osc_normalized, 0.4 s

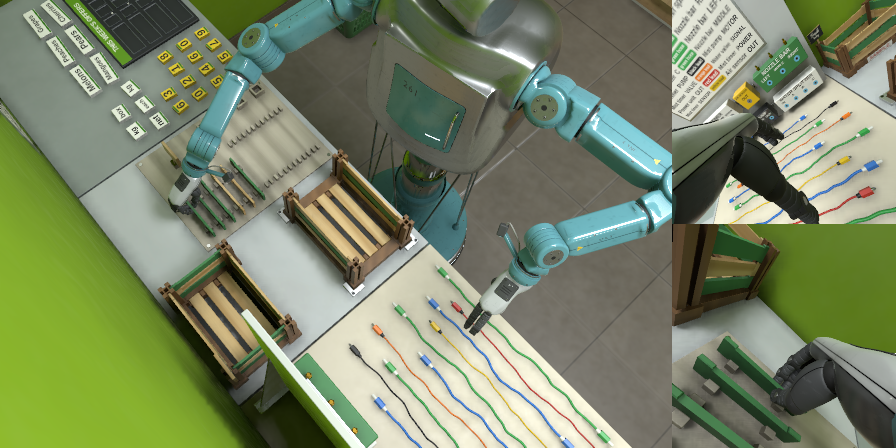R 617 -372 33, 0 0 -100, 99 -17 0, 1, tips 15 37 124, 23 53 125, 6 53 125. L 407 389 219, 0 0 -100, -100 0 0, 96, tips 15 12 123, 21 -106 124, 4 -106 125. Base. Camera 868 335 1476, -30 -24 -92, -64 77 0

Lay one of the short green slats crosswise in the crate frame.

[-0.086, 0.220, 0.332, 0.010, 0.011, 0.193, 1.00, 0.000, 0.000, 0.000, 0.000, 0.000, 0.000, 0.000, 0.000, 0.000, 0.000, 0.000, 0.000, 0.000, 0.000, 0.000, -1.00, 0.000, 0.000, 0.000, 0.000, 0.000, 0.000, 0.000, 0.000, 0.000, 0.000, 0.000, 0.000]
